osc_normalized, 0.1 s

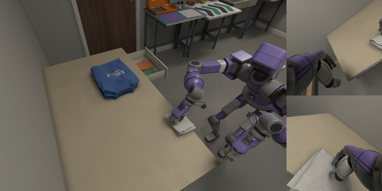R 681 -67 835, -5 0 -100, 100 0 -5, 21, tips 15 29 124, 21 64 126, 4 65 125, -12 65 122. L 614 246 933, 0 0 -100, -100 0 0, 41, tips 15 -19 124, 21 -74 125, 4 -75 125, -13 -75 122. Base. Camera 1172 338 1697, -34 -59 -73, -88 48 2

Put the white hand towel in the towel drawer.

[0.000, 0.000, -0.004, 0.000, 0.000, 0.000, 0.56, 0.000, 0.000, 0.000, 0.000, 0.000, 0.000, 0.000, 0.000, 0.000, 0.000, 0.000, 0.000, 0.000, 0.000, 0.000, 0.000, 0.000, 0.000, 0.14, 0.000, 0.000, 0.000, 0.000, 0.000, 0.000, 0.000, 0.000, 0.000, 0.000, 0.000, 0.000, 0.000, 0.000, 0.000]
